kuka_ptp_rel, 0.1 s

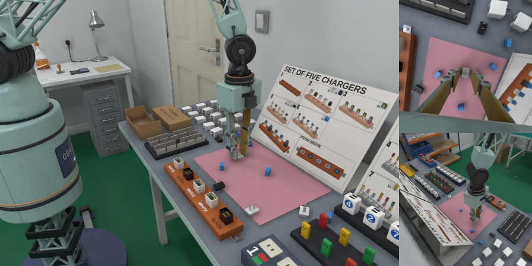R joints 4 46 114 0 20 -127, 731 -49 33, 0 0 -100, 84 54 0, 37. Torso joints 157. Base. Camera 573 -895 536, 3 89 -45, 100 -6 -5

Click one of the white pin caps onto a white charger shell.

PTP_REL {A1 0.00, A2 0.07, A3 -0.09, A4 0.00, A5 0.06, A6 0.00}
